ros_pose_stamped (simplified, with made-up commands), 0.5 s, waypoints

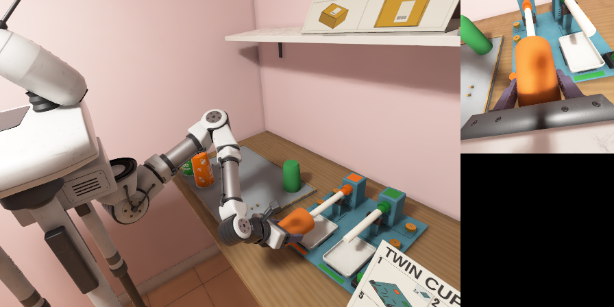R 636 -230 901, 81 8 -58, 10 -99 0, 70. Base. Camera 271 -697 1508, 37 80 -48, 86 -49 -15
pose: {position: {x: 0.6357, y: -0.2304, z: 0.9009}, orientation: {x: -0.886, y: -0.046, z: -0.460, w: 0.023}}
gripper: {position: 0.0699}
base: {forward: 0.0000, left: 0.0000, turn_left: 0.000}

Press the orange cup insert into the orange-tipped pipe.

pose: {position: {x: 0.6421, y: -0.2311, z: 0.8949}, orientation: {x: -0.885, y: -0.044, z: -0.462, w: 0.023}}
gripper: {position: 0.0599}
base: {forward: 0.0002, left: -0.0001, turn_left: 0.000}
